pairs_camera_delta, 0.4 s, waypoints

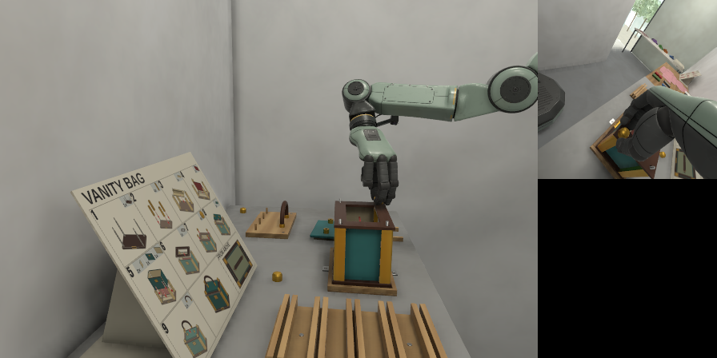R 259 39 973, 1 98 18, 11 18 -98, 27, tips 20 33 148, 31 79 150, 8 79 150, -13 48 79. Base. Camera 373, -1 -98 -18

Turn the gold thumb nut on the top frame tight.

position x=+0 y=+0 z=+0 rotation rx=+0.0 ry=+0.1 rz=+0.0 grip=-12 thumb thumb_x=+0 thumb_y=+3 thumb_z=+0 index index_x=+0 index_y=-8 index_z=+0 middle middle_x=+0 middle_y=-9 middle_z=+0 ring ring_x=+0 ring_y=+0 ring_z=+0 | base forward=+0 left=+0 turn_left=+0.0
